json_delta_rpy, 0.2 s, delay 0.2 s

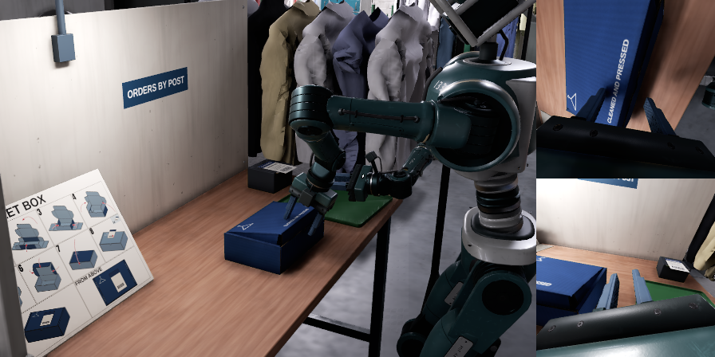R 414 -174 144, 99 -10 -9, -6 -93 36, 24. L 437 43 100, 36 -8 -93, -91 18 -37, 67. Base. Camera 69 1440 738, 29 -90 -34, -95 -31 1

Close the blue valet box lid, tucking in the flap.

{"right": {"position": {"x": 9.1, "y": -8.7, "z": 3.4}, "rotation": {"roll": -5.0, "pitch": 1.0, "yaw": 1.6}}, "left": {"position": {"x": -0.5, "y": -0.2, "z": -7.4}, "rotation": {"roll": 0.6, "pitch": 2.3, "yaw": 0.0}}}
